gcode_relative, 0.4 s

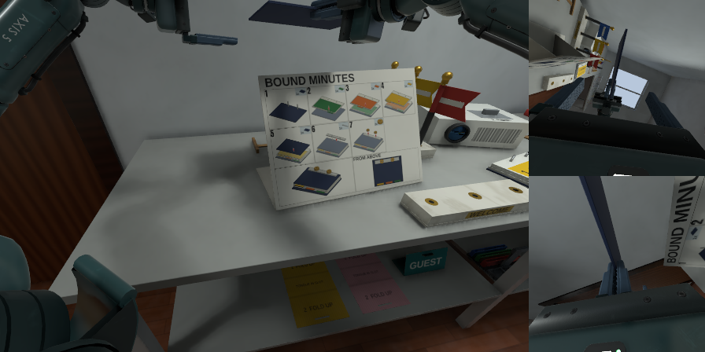R 592 199 378, 43 90 -10, -15 -3 -99, 3. L 503 333 391, 80 -59 -10, 16 4 99, 110. Base. Head 29 34. Camera 107 44 350, 73 40 -56, 48 -87 0

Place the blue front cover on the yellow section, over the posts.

T1 G91 G1 X0.0 Y0.0 Z0.0 A0.0 B0.0 C0.0 S0.2
M100 (base) 12.3 -28.2 1.3
